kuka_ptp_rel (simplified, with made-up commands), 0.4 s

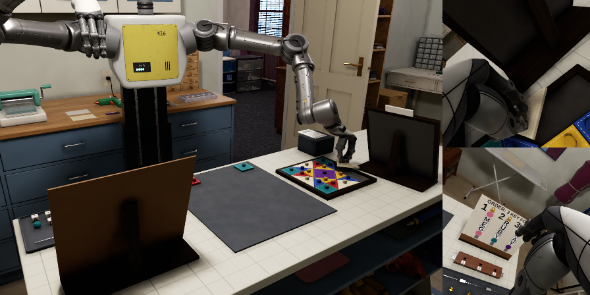R joints 73 72 -29 115 -102 102 -126, 531 -238 1318, 0 0 -100, 100 0 0, 104, tips 9 -10 133, 25 112 135, 7 113 135, -11 113 131. L joints 53 73 -91 86 54 -73 137, 575 636 877, 0 0 -100, 9 -100 0, 5, tips 16 -38 135, 26 -60 136, 7 -60 135, -11 -47 60. Torso joints 825. Base. Camera 1603 -327 1423, -86 37 -35, 39 92 0

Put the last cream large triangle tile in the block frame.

L: PTP_REL {A1 -0.04, A2 -0.07, A3 0.02, A4 0.11, A5 -0.07, A6 -0.09, A7 0.16}
L: GRIP(0.0)
